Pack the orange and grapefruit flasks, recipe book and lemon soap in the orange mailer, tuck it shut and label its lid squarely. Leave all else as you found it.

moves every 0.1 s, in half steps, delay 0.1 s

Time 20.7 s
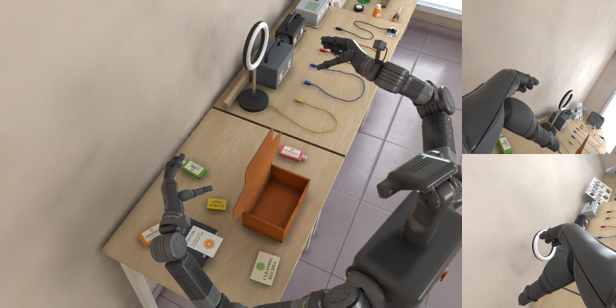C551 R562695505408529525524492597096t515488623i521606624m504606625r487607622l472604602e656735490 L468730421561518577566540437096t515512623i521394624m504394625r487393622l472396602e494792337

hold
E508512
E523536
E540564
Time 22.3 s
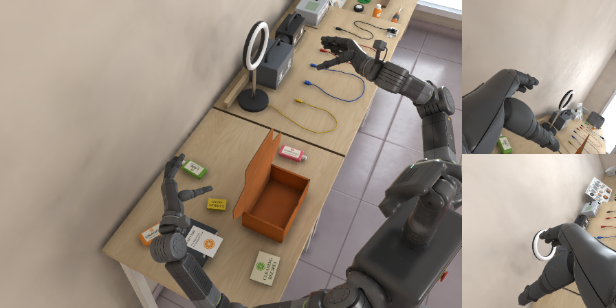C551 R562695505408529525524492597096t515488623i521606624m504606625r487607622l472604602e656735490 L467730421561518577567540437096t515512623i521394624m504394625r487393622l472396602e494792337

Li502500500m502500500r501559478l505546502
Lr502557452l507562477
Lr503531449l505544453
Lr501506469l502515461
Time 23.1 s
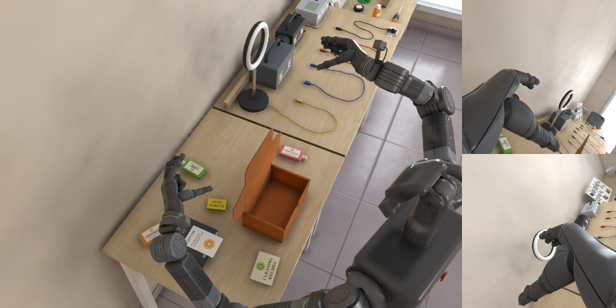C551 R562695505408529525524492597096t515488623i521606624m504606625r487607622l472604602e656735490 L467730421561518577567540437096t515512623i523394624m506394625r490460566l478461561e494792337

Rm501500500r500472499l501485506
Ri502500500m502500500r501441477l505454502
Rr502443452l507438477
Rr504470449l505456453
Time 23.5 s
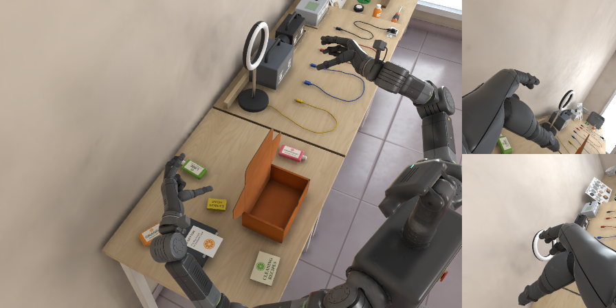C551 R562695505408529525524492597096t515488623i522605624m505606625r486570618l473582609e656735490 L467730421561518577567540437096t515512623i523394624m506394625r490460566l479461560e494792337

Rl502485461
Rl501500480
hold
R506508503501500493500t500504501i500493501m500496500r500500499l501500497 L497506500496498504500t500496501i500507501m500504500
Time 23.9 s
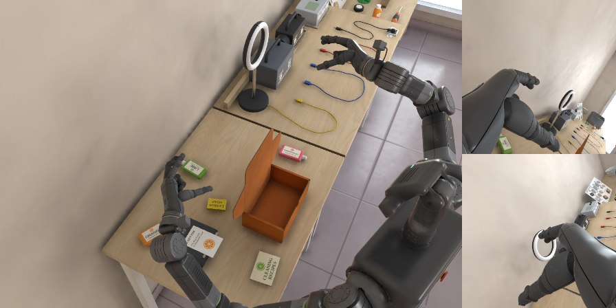C551 R562695505408529525524492597096t515488623i523606624m506606625r490540567l478539562e656735490 L467730421561518577567540437096t515512623i523394624m506394625r490460566l479461560e494791337

R511532517504502476500t500505501m500495500 L486526506484496515500t500495501m500505500
R519560534506502458500t500504501m500495500 L472546511473492527500t500496501m500505500
R525584548502500445500t500503501m501500500 L462564518463490536500t500497501m500501500
R528600557494498442500t500508502i500497501m500497501r500500499l500500499 L457574519459488541500t500491502i500503501m500503501r500500499l500500499
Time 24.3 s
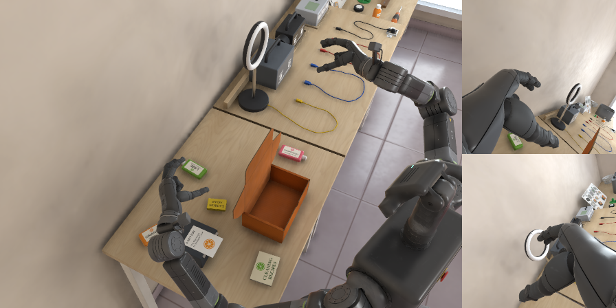C551 R564702509413541527523486596093t515492624i523599625m506602625r490540566l479539560e659736489 L464736423557531576564540435092t515508624i523401625m506399625r490460566l479461560e492789335

R526610561485496448500t500502500i501500500m500499500r500499500l500501500 L456576521457488542500t500498500i501500500m501500500r501500500
R525616562475492454500t500505501i500497501m500496500r500500499l500500499 L459578521457486542500t500496501i500503501m500503500r500500499
R523618564465490467500t500510502i500494501m500494500r500500497l500500498 L459578521457486545500t500491501i500505501m500506500r500500497l501500498
R522620562459492478500t500515502i500492501m500492500 L460580519457484545500t500486502i500507501m500508500l501500497
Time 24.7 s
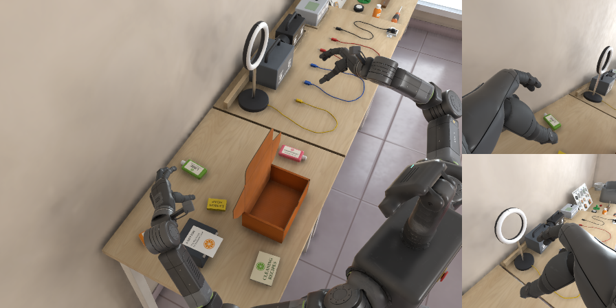C551 R570724521433572519514488598086t515497625i524597626m506599626r490540566l479539559e663739488 L455753427537565566559538429086t515503625i524403626m506400626r490460566l479461559e488783333

R522618562456494490500t500510500i500495500m500495500r500500497l501501497 L462580518459484543500t500490501m500505500r500500497
R522620560456498498500t500489498i500507499m500504500r500500503l500500502 L464584518459484543500t500510498i500494499m500496500r500500502l500500502
R525624562456502509500r500500502l500500502 L466588517460484545500r500500502l500500502
R525624562460508519500t500488498r500500502 L469592514460484545500r500500502
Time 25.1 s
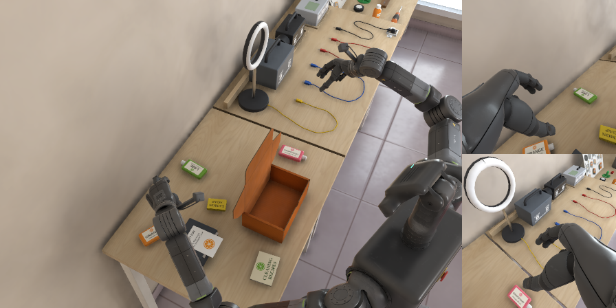C551 R574750533440580492509516598071t515507627i524592627m506594626r490540563l479540557e667745488 L445771430508589545556533424072t515494627i524408627m506406626r490460563l479461557e487780334

R529624564463514531500r500500501l500500501 L467598507459484543500r500500502l500500501
R533622563466520539500t500499499 L463602502456486538500r500500501
R535612558471526548500 L456600501452488528500
R535602556477532554500 L452596499447490518500
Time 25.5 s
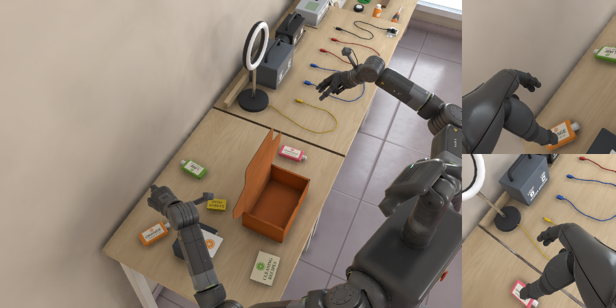C551 R579774545426563478511544589088t515495625i524598626m506598626r490540565l478539559e673753485 L437791431477596517555527421087t515504625i523402626m506402626r490460566l479461559e488782337

R538588553481538555500 L453590498445490512500
R539576548485542554500e530518482 L462582495452492511500
R539566546487544552500e520520486 L473570493469496508500
R538554541487546549500e511530486 L485550490
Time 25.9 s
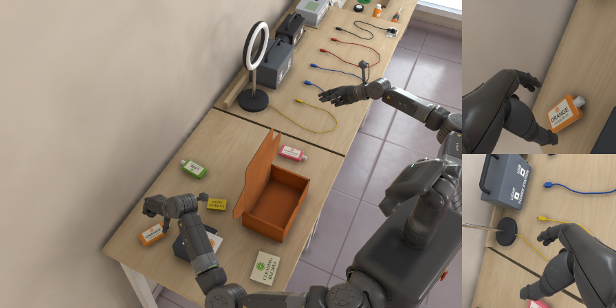C551 R585792557405529492512560579088t515495624i523598626m506598626r490540566l478539559e680759480 L428810430468592480559503419087t515504625i523402626m506402626r490460566l479461559e489780350

R536544537487548547500e506530489 L493526490
R532534530488546539500e503522492 L499508496
R522524520491536528500e499506499
R511512511493524518500e493482510
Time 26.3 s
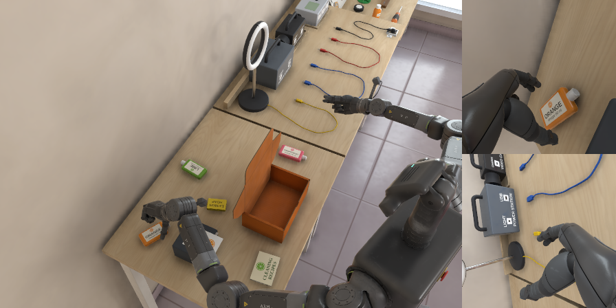C551 R593801566403498522514571569088t515495624i523598626m506598626r490540566l478539559e682764478 L426817429466591475559500419087t515504625i523402626m506402626r490460566l479461559e490781351

R507506507491518514500e487464515
R511506509493518513500e486464517
R511504509493518513500
R514510509490524513500
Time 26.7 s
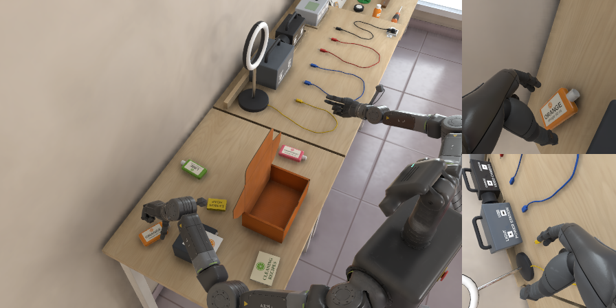C551 R595803569408488537515577562088t515495624i523598626m506598626r490540566l478539559e680759480 L426816429466591475559500419087t515504625i523402626m506402626r490460566l479461559e490781351

R513508510486532517500
R517508511481538518500
R517510509474544520500
R514506506469548522500
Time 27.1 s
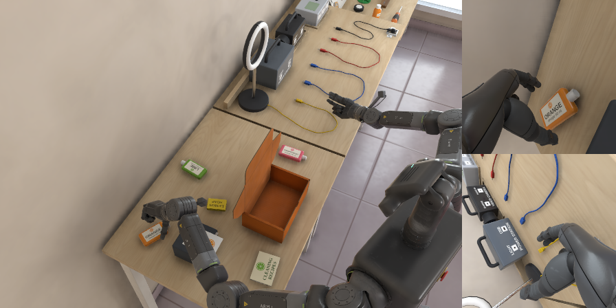C551 R598805572419483556518584552088t515495624i523598626m506598626r490540566l478539559e677754483 L426816429466591475559500419087t515504625i523402626m506402626r490460566l479461559e490781351

R510502502462550521500
R506500497459550518500
R497494486455550516500e473474512
R492492477450548515500e470474512
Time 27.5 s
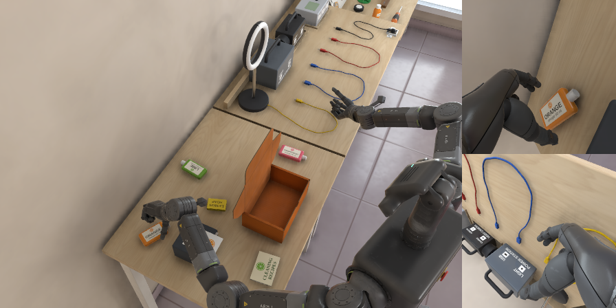C551 R602806575444490582519595524088t515495624i523598626m506598626r490540566l478539559e672749485 L426817429466591475559500419087t515504625i523402626m506402626r490460566l479461559e490781351

R483488469448544515500
R476486462445540515500
R465484450443536516500
R458482440443534519500
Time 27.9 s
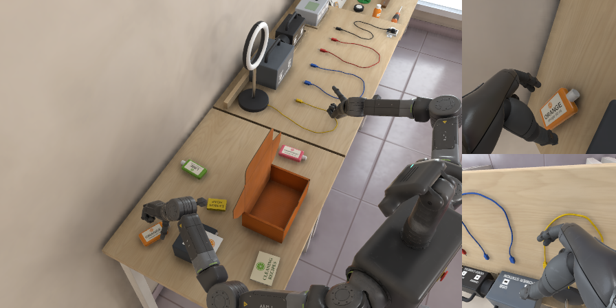C551 R600806570471518594511598485088t515495624i523598626m506598626r490540566l478539559e666743488 L426817429466591475559500419087t515504625i523402626m506402626r490460566l479461559e490781351

R451482430442532521500
R443482422440530522500
R436482414440526525500
R433484409442524526500e467492507
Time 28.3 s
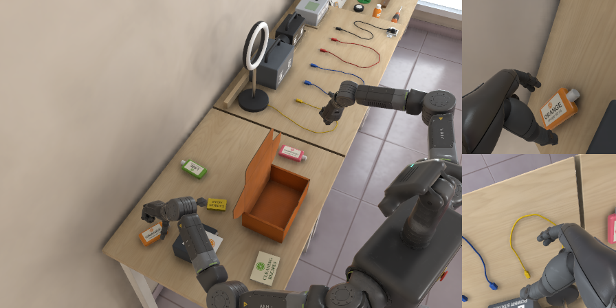C551 R591804556486552585491584447088t515495624i523598626m506598626r490540566l478539559e660740489 L426817429466591475559500419087t515504625i523402626m506402626r490460566l479461559e490781351

R430488406442522529500
R425490403442520529500
R423498402442518532500
R419506397440514533500e477526505
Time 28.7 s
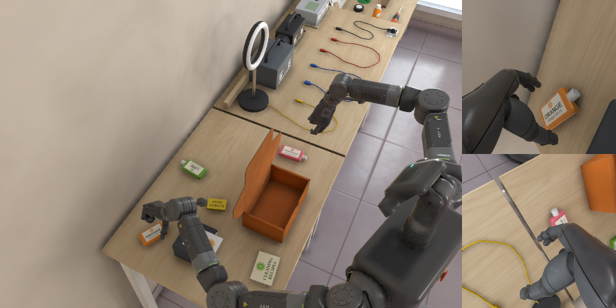C551 R577803537485578560469554422088t515495624i523598626m506598626r490540566l478539559e655740490 L426817429466591475559500419087t515504625i523402626m506402626r490460566l479461559e490781351

R423520404442510532500e476534504
R427536417445506529500e467548504
R443554447457502522500e459554504
R463564477476500512500
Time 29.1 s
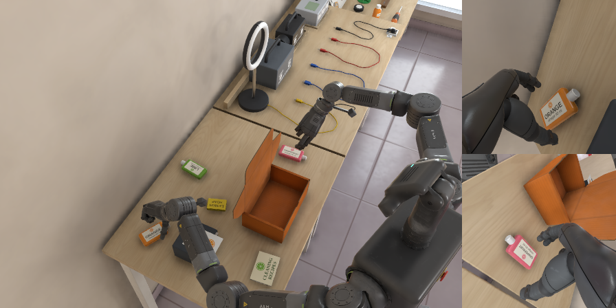C551 R561807517470591527456512411088t515495624i523598626m506598626r490540566l478539559e650746491 L426816429466591475559500419087t515504625i523402626m506402626r490460566l479461559e490781351

R483546497
R496520499499500501500
hold
hold
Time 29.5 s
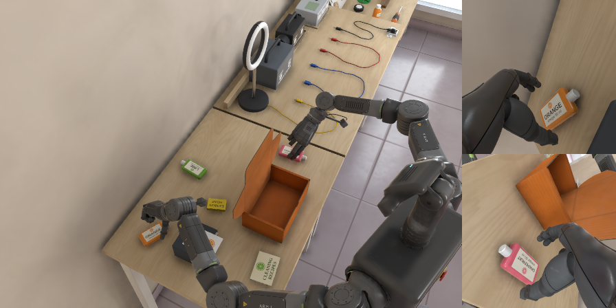C551 R556817514465592517456500410088t515495624i523598626m506598626r490540566l478539559e645753491 L426817429466591475559500419087t515504625i523402626m506402626r490460566l479461559e490781351

hold
hold
hold
R501496499 L501496499
hold
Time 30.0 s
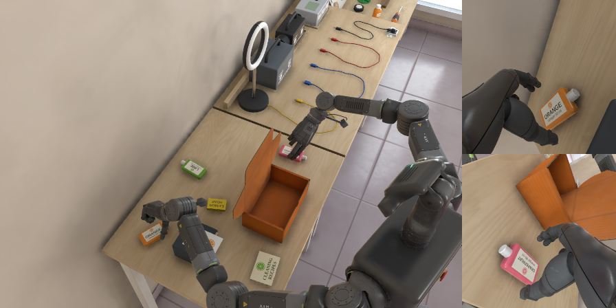C551 R556817514465592517456500410088t515495624i523598626m506598626r490540566l478539559e645753491 L426817429466591475559500419087t515504625i523402626m506402626r490460566l479461559e490781351

hold
hold
R496520501500496500500t500505500i500498500m500497500 L496520493500502500500t500497500i500502500m500503500
R490542504t500510500i500492500m500491500 L492542489500504500500t500492500i500508500m500509500
R487552507500494500500t500512500i500490500m500489500 L489552489500504500500t500489500i500510500m500511500
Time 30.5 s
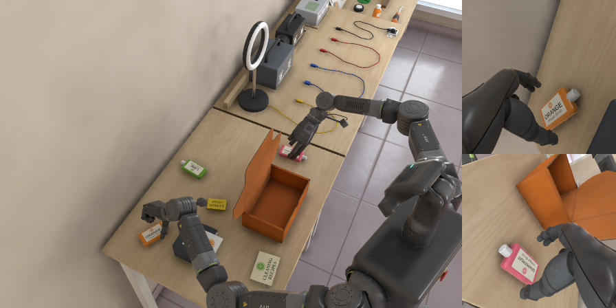C551 R556817514465592517456500410086t515497624i523598626m506597626r490540566l478539559e644753491 L425817429466591476559500419086t515503625i523403626m506403626r490460566l479461559e490782351

R487542507t500512500i500490500m500489500 L489542491500504500500t500490500i500510500m500511500
R494524503t500512500i500490500m500488500 L494524494t500490500i500510500m500512500
Rt500511500i500490500m500488500 Lt500490500i500510500m500512500
Rt500509500i500490500m500493500 L503498497t500491500i500510500m500507500
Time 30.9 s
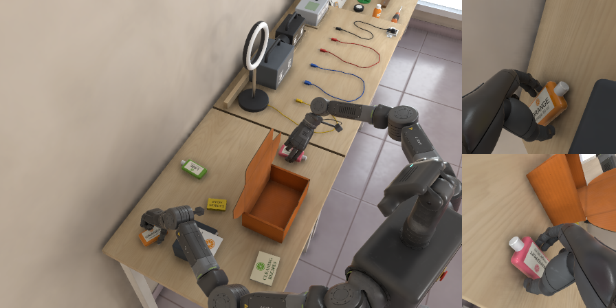C551 R553827516465592516459500409057t515512624i523585626m506583626r490540566l478539559e638759491 L423826427466591476556499417059t515490625i523415626m506417626r490460566l479461559e491784350

Rt499500500i500501500m500498499 Lt500502499i500502499m500501499
Rt500506499i500501499m500497498r500500499l501500499 Lt500496499i500499499m500503498r500500499l500500499
Rt501512498i500498499m500494498r500500497l501500497 Lt500489498i500501499m500506498r500500497l501500498
Rt501514498i500496499m500493498 Lt500485499i500503500m500507499l501500497
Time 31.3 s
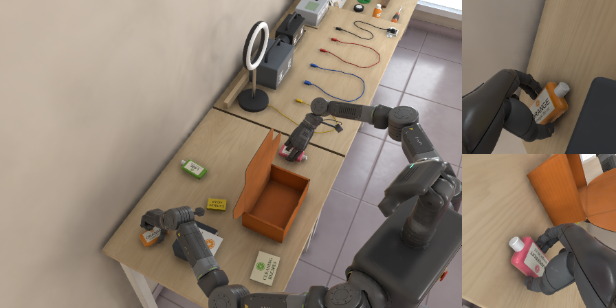C551 R554827516465592516459500409051t515514625i523581626m506579625r490540565l479539559e638759491 L423826427466591476556500417052t515488624i523421625m506422625r490460566l479461559e491784350

Rt501514498i500493499m500490498r500500497l501500497 Lt500487499i500504500r500500497
Rt500514498m500489498r500500497 Lt500486498i500507499m500510498r500500497l501499497
Rr500500497l500500498 Lt500486498m500511498r500500497
Ri499494500m500490498r500500497l500500498 Li500507500r500500497l500500498
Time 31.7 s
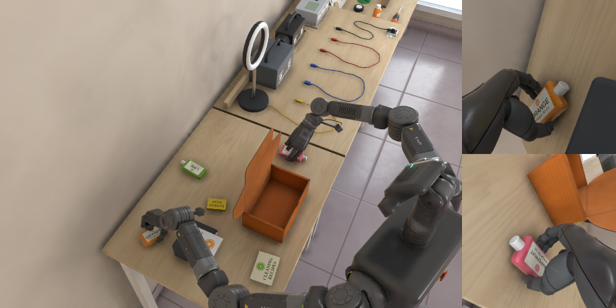C551 R554827516465592516459500409049t516515624i524580625m506579625r490540561l479539556e638759491 L423826427466591476556500417049t516486624i524421625m506422625r490460562l479461556e491784350

R501494499 Lr500500497l500500498
R500482497r500501498l500501498
R499468496 L501496499
R497454491e506474503 L501484499r499499498l500499499
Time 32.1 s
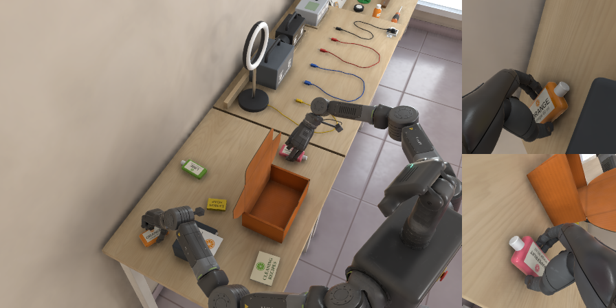C551 R554826516465592516459500409049t516515624i523580625m507579625r491540559l479540553e639758491 L423826427466591476556500417049t516487624i524422626m506423626r491460558l479460553e491784350

R496446487r499501499l500501499e507468504 L501468499
R496446484 L500452497
R500452486 L500448497r500498499l500499499
R500468492r500501499l500501499 L501446499
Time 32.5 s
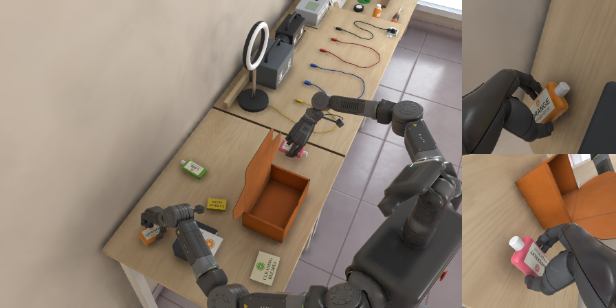C551 R553817514465592516459500409049t516515624i523580625m507579625r490541557l478541552e641753492 L423822427466591476556500417049t516487624i524422626m507423626r490459557l478459552e490783350

L501452499
R500496497 L501468499
L500486497
hold
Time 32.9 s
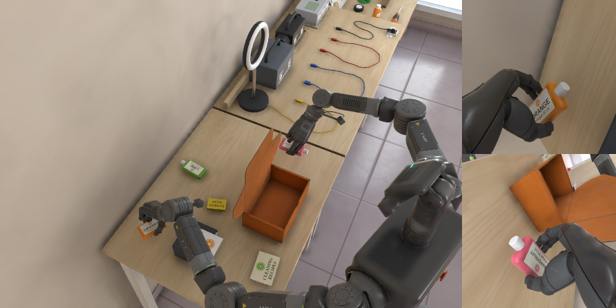C551 R553813513465592516459500409049t516515624i523580625m507579625r490542556l478542551e642751492 L423813427465591476556500417049t516487624i524422626m507423626r490458556l478459551e489780350

L500496497
hold
L510482490499508499500
L524460473499522496500
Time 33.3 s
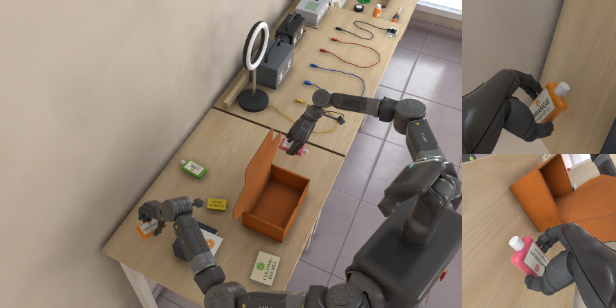C551 R553813513465592516459500409049t516515624i523580625m507579625r490542556l478542551e642751492 L423813427466591476556500417049t516487624i524422626m507423626r490458556l478459551e489780350

L543436455497538491500
L561424440497550489500e480478411
L583424436497556489500
L598436435499554490500
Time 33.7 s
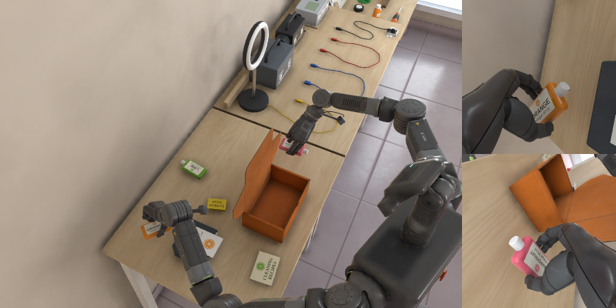C551 R553813513465592516459500409049t516515624i523580625m507579625r490542556l478542551e642751492 L431802420465592483536496407049t516487624i524422626m507423626r490458556l478459551e486778337

L611452442500550492500t501485498i499506499r500499500
L619464445501546493500
L624474449501540493500
L625480453501538493500
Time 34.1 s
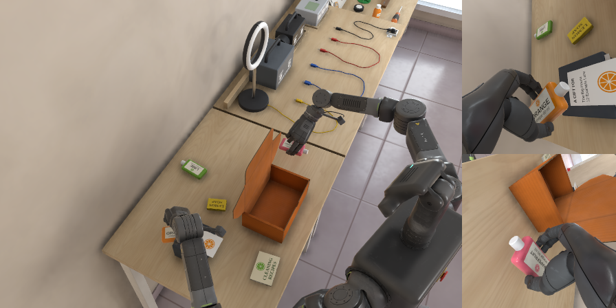C551 R553813513465592516459500409049t516515624i523580625m507579625r490542556l478542551e642752492 L452792409465594495502495400049t516487624i524422625m507423626r490457556l478459551e486775319

L628484459503536494500
L629488466504532496500
L632490474504530496500
L633494484503530497500
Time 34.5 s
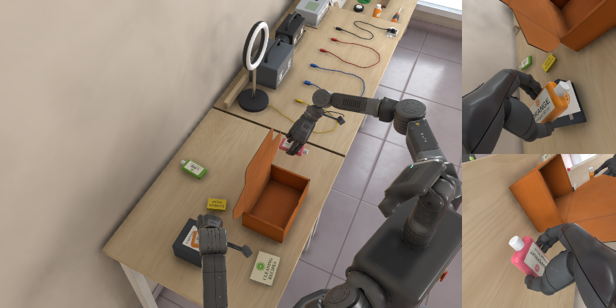C551 R553813513465592516459500409049t516515624i523580625m507579625r490542556l478542551e641752492 L476789401467594505478498403049t516487624i524422625m506423626r490457556l478459551e489773305

L633496501504528499500
L630500521506526500500
L623502545504522501500
L607504572503516503500
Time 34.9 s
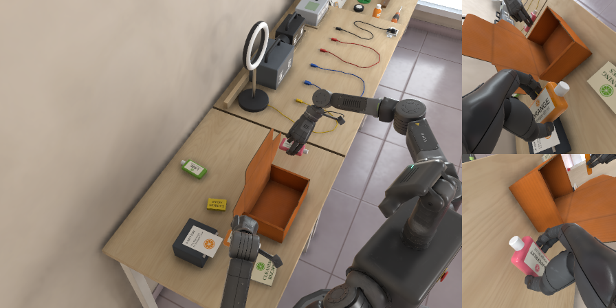C551 R553813513465592516459500409049t516515624i523580625m507579625r490542556l478542551e641752492 L502789401469594514459500409049t516487624i524422625m506423626r490457556l478459551e489776306

L585508593504510504500
L568514607504506504500
L553522614503504506500
L540532618503500506500
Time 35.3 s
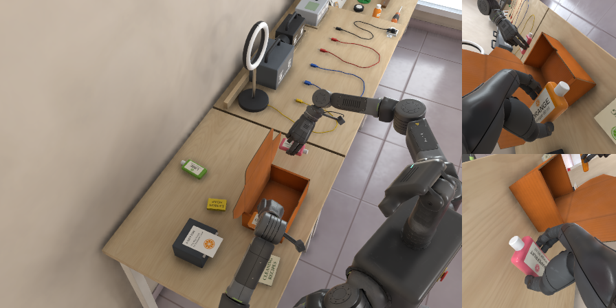C551 R553813513465592516459500409049t516515624i523580625m507579625r490542556l478542551e641752492 L520791419468593519452501412049t516487624i524422625m506423626r490457556l478459551e489784332

L527550611503498506500
L517572598503496506500
L509586569
L501586535503498503500
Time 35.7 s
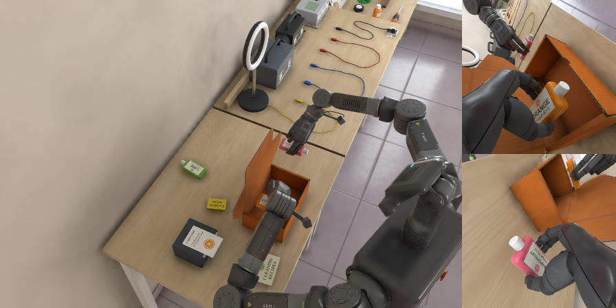C551 R553813513465592516459500409049t516515624i523580625m507579625r490542556l478542551e642751492 L526801441464591519452499412049t516487624i524422625m506423626r490457556l478459551e495790352

L497580508
L497574497
L499566496
L499554496
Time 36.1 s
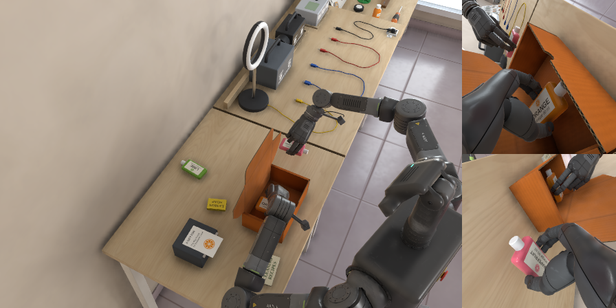C551 R553813513465592516459500409049t516515624i523580625m507579625r490542556l478542551e642751492 L527817446463591519453499412049t516487624i524422625m506423626r490457556l478459551e500797350

L497536497
hold
L500502497
hold
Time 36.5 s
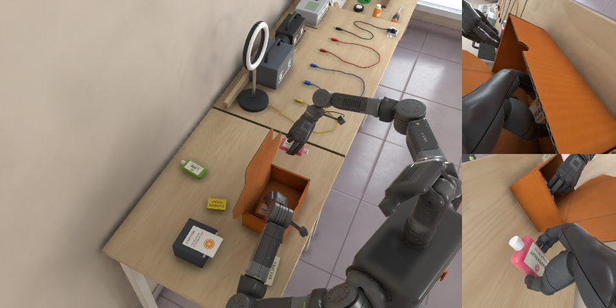C551 R553813513465592516459500409049t516515624i523580625m507579625r490542556l478542551e642752492 L526825446463591519453500412049t516487624i524422625m506423626r490457556l478459551e502800347

hold
Lt499489499i500504499m500507498
L499498499t500496500i500501500m500502500
Lt500501500i500499500m500499500
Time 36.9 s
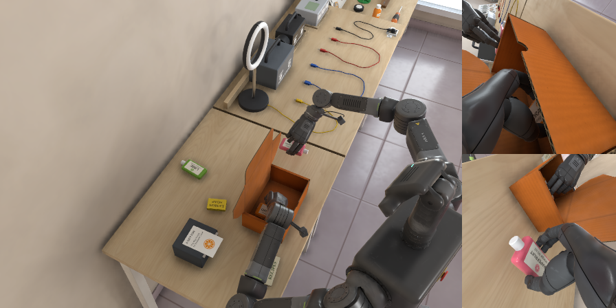C551 R553813513465592516459500409049t516515624i523580625m507579625r490542556l478542551e642752492 L527826446463591520453500412049t516487624i524422625m507423626r490457556l478459551e502800347

R503494494500498500500 L500494497t500501500i500499500m500499500
R517478478501496501500 L500466497t500502500i500498500m500498500
R530456456501496501500 L500432497t500502500i500498500m500498500
R539438431501496501500 L500402494t500505500i500494500m500493500r500501501l500501501
